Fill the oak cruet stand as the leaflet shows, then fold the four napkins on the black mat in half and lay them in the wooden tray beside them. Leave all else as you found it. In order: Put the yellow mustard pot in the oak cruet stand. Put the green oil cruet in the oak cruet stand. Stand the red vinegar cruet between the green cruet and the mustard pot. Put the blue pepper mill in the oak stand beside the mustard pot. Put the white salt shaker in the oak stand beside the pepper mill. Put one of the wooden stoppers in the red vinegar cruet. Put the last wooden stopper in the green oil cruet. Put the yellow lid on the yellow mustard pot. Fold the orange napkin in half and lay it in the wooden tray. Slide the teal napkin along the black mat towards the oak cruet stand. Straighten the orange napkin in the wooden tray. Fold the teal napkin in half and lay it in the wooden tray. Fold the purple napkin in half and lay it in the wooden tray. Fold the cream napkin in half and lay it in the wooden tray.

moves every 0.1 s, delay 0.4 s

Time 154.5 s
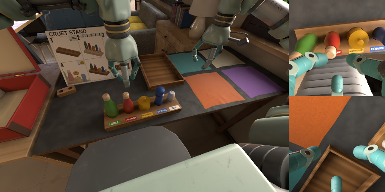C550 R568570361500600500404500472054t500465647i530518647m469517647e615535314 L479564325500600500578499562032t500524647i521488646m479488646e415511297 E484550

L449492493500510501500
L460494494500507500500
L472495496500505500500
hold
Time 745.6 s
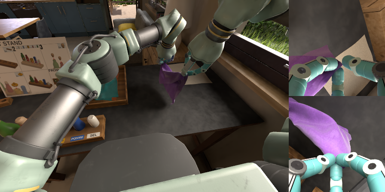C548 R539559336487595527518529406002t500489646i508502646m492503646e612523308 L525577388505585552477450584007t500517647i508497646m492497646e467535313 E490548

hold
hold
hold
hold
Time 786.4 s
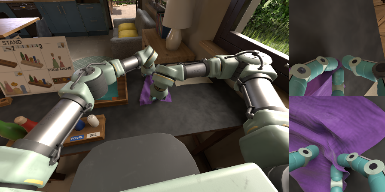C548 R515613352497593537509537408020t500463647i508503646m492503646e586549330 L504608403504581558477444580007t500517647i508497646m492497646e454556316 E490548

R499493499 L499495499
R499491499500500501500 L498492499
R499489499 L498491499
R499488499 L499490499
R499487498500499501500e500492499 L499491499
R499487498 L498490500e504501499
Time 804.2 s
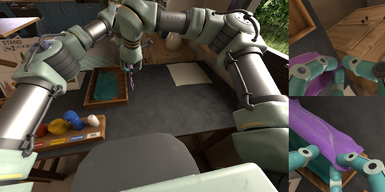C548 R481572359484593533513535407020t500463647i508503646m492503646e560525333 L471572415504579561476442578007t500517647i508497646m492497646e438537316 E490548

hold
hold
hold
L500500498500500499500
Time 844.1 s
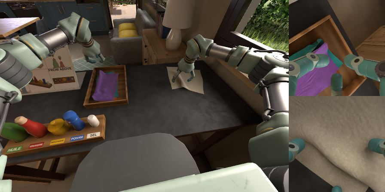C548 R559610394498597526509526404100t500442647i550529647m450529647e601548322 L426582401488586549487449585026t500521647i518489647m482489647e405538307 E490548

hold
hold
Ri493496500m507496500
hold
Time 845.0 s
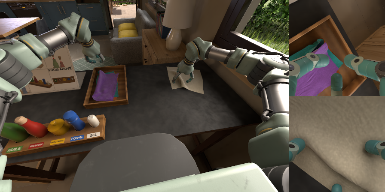C548 R559612394498597526509526404091t500442647i544526647m455526647e602549322 L426582401488586549487449585026t500521647i518489647m482489647e405538307 E490548

Ri496498501m503498502
Ri496498501m504498501
Ri496497501
Ri495497500m504498500
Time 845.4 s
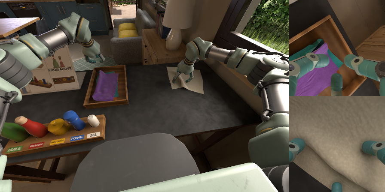C548 R559612394498597526509526404089t500442647i542524649m456525649e602549322 L426582401488586549487449585026t500521647i518489647m482489647e405538307 E490548

Ri495497500
Ri495497500
Ri495497500
R500500499i495497500
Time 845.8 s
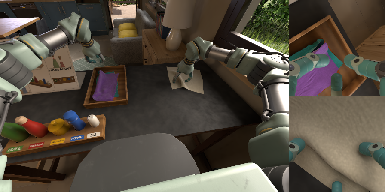C548 R559612394498597525509526404085t500442647i537521650m457525650e602549322 L426582401488586549487449585026t500521647i518489647m482489647e405538307 E490548

R500499499i495497500
R499498499i495497500m503498500
R499497499i495497500
R499496499i495497500
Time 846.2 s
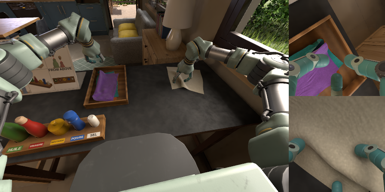C548 R559612394498597525508526404080t500442647i531518650m457525650e602549322 L426582401488586549487449585026t500521647i518489647m482489647e405538307 E490548

Ri495497500m502499501
R499496499i494497499
Ri494497499
Ri494496499m501499500
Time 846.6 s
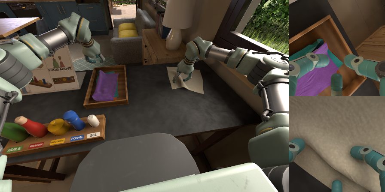C548 R559612394498597526508526404074t500442647i526515650m460523650e601549322 L426582401488586549487449585026t500521647i518489647m482489647e405538307 E490548

Ri494497499
Ri494497499
Ri494497498
Ri494496498
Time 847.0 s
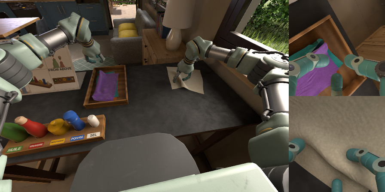C548 R558611394498597526509526404068t500442647i519511649m461523651e601548322 L426582401488586549487449585026t500521647i518489647m482489647e405538307 E490548

Ri497498499m500500499
Ri495497498m508496499
Ri495497498m507496499
Ri495497498
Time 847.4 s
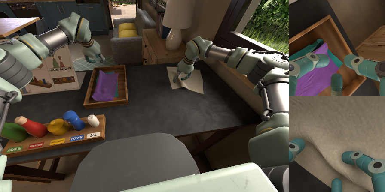C548 R558611394498597526509526404062t500442647i512508647m461522651e601548322 L426582401488586549487449585026t500521647i518489647m482489647e405538307 E490548

Ri495497498m505497500
Rm505497500
Rm505497500
Rm505497500
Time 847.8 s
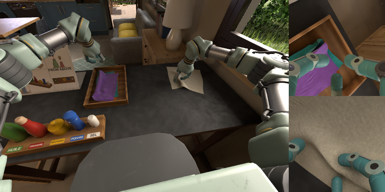C548 R558611394498597526509526404054t500442647i507504646m467519650e601548322 L426582401488586549487449585026t500521647i518489647m482489647e405538307 E490548

Rm505497500
Rm505497500
Rm506497499
Rm506497499
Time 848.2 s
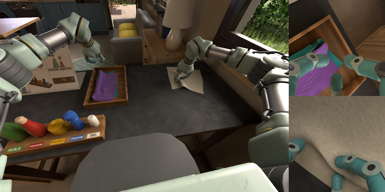C548 R558611394498597526509526404047t500442647i504503644m473516650e601548322 L426582401488586549487449585026t500521647i518489647m482489647e405538307 E490548

Rm506496499
Rm506497499
Rm506497499
Rm506497498
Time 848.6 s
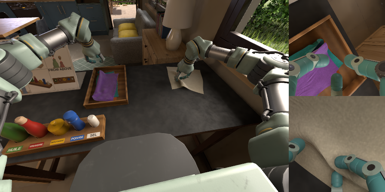C548 R558611394498597526509526404042t500442647i504503644m479512649e601548322 L426582401488586549487449585026t500521647i518489647m482489647e405538307 E490548

Rm506496498
Rm506496498
Rm505497498
Rm505497498
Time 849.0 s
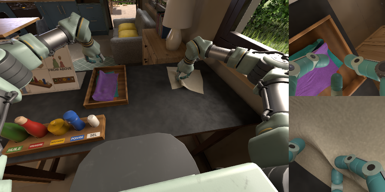C548 R558611394498597526509526404037t500442647i504503644m486509648e601548322 L426582401488586549487449585026t500521647i518489647m482489647e405538307 E490548

Rm506497498
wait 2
Rm506497497
R499498498
hold
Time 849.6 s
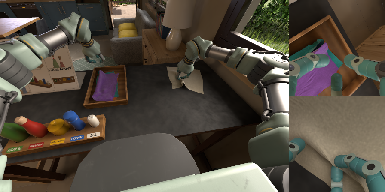C548 R558611394498597526509526404034t500442647i506501645m491505647e601548322 L426582401488586549487449585026t500521647i518489647m482489647e405538307 E490548

R498498497500499500500
R496498495
R493499492500498500500
R491499490500498500500
R489499488500497500500
R488499487500497500500
R487499486500496500500
R486499485500496500500
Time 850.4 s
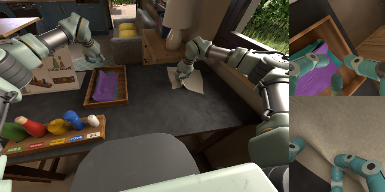C548 R557611393498597526510526404034t500442647i506501645m491505647e602548322 L426582401488586549487449585026t500521647i518489647m482489647e405538307 E490548

R486499485500496500500
R486499486500496500500
R487499486500497500500
R487499486500497500500
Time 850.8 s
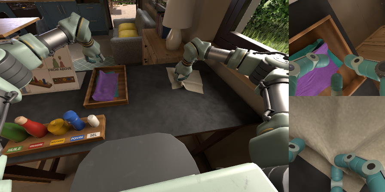C548 R554611389497597526513526404034t500442647i506501645m491505647e603548321 L426582401488586549487449585026t500521647i518489647m482489647e405538307 E490548

R487499486500497500500
R486499485500496500500
R486499485500496500500
R486499486500496500500
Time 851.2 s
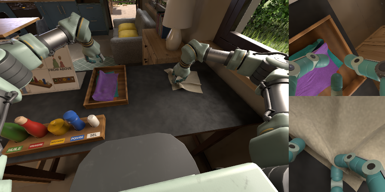C548 R549612385496597525517526405034t500442647i506501645m491505647e603548321 L426582401488586549487449585026t500521647i518489647m482489647e405538307 E490548

R487499486500497500500
R487499486500497500500
R487499486500496500500
R487499486500496500500
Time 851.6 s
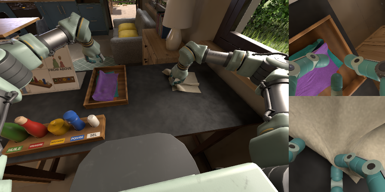C548 R545612381495597525521526406034t500442647i506501645m491505647e603548321 L426582401488586549487449585026t500521647i518489647m482489647e405538307 E490548

R487499486500497500500
R488499487500497500500
R490499489
R492499492500498500500
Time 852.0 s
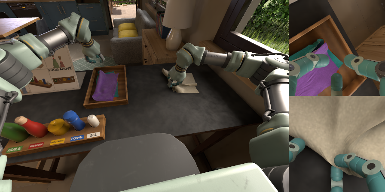C548 R541612376494597525525526407034t500442647i506501645m491505647e602548321 L426582401488586549487449585026t500521647i518489647m482489647e405538307 E490548

R494499494
R496499496500499500500
hold
hold
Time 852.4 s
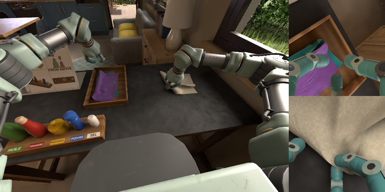C548 R538612373493597525528526407034t500442647i506501645m491505647e602549322 L426582401488586549487449585026t500521647i518489647m482489647e405538307 E490548

hold
hold
hold
hold
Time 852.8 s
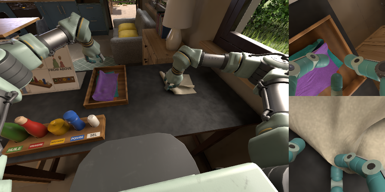C548 R536612372493597525529526408034t500442647i506501645m491505647e602549322 L426582401488586549487449585026t500521647i518489647m482489647e405538307 E490548

R498498498
R496498497
R493499496500499500500
R490499495
R488499494
R487499493500499500500
R486499493
R486499492500499500500
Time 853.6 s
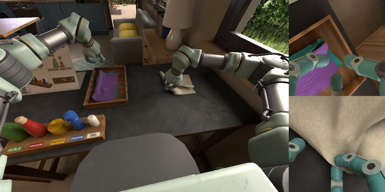C548 R535612371493597525529526408034t500442647i506501645m491505647e601549322 L426582401488586549487449585026t500521647i518489647m482489647e405538307 E490548

R486498492
R486498492500499500500
R486499493
R486499493500499500500
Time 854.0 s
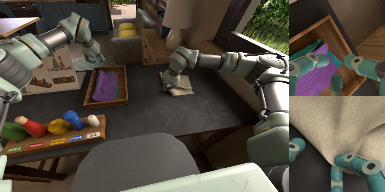C548 R531612369492597525530526408034t500442647i506501645m491505647e598549324 L426582401488586549487449585026t500521647i518489647m482489647e405538307 E490548

R486499493500499500500
R486499493
R486499493500499500500
R486499492500499500500
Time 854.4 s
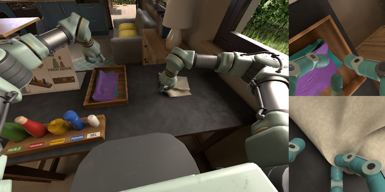C548 R527612367492597525531526408034t500442647i506501645m491505647e596549326 L426582401488586549487449585026t500521647i518489647m482489647e405538307 E490548

R486499492500499500500e489497506 Le504502502
R486499492
R487498493500499500500
R488498494
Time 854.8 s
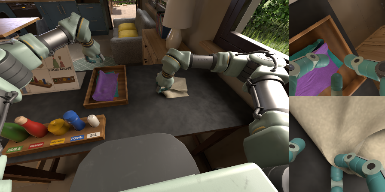C548 R522612365492597524532526409034t500442647i506501645m491505647e593549327 L426582401488586549487449585026t500521647i518489647m482489647e405538307 E490548

R490498495500499500500
R492499496
R495499497
hold
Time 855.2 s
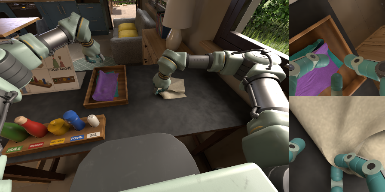C548 R518612363492597524533526409034t500442647i506501645m491505647e590548328 L426582401488586549487449585026t500521647i518489647m482489647e405538307 E490548

hold
hold
R499498498
R498498497
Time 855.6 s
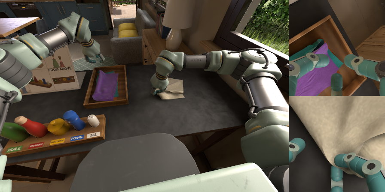C548 R516612362492597524533525409034t500442647i506501645m491505647e588548329 L426582401488586549487449585026t500521647i518489647m482489647e405538307 E490548

R496498496
R495498495
R493499493
R492499491
R491499490
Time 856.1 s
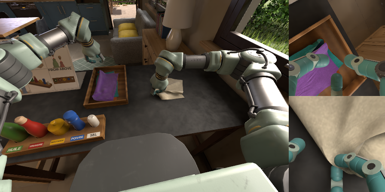C548 R515612362492597524533525409034t500442647i506501645m491505647e588548329 L426582401488586549487449585026t500521647i518489647m482489647e405538307 E490548

R490499489
R490499489
R489499489
R489498489
